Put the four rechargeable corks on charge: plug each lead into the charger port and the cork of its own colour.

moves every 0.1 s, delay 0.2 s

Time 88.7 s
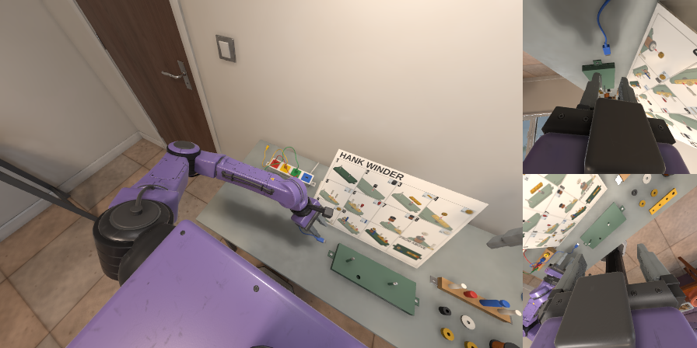C555 R616586257500600500549500413094e624556177 L556657295559576472560482578036e444603333

L508524495486490495500
L505520497
hold
L501505499
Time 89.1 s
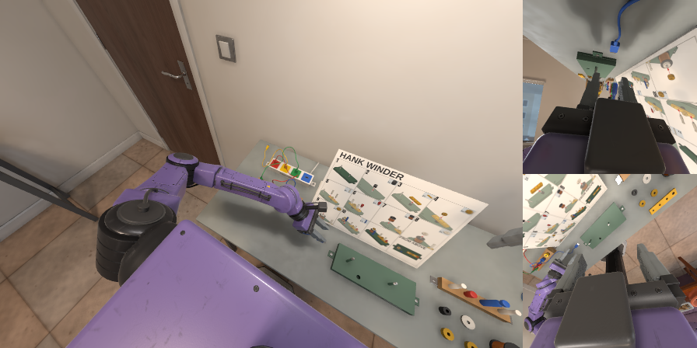C555 R616586257500600500549500413094e624556177 L560663293570563466545499590036e441611329

L500502499500500500500
hold
hold
L500511500500500501500
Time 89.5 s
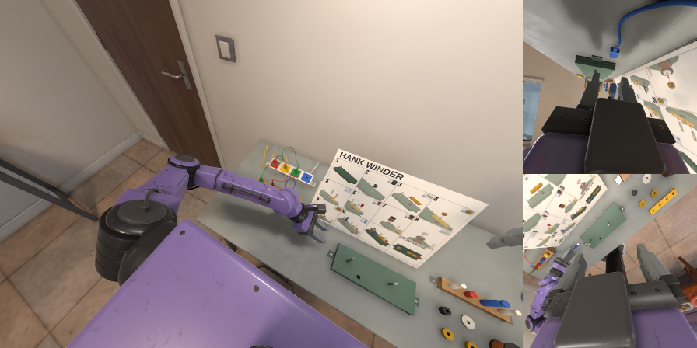C555 R616586257500600500549500413094e624556177 L560665293571562466544500590036e441613328

L500521500501500502500
L500528500501499503500
L501528501
L501523500e504510494
L500518500e502508494
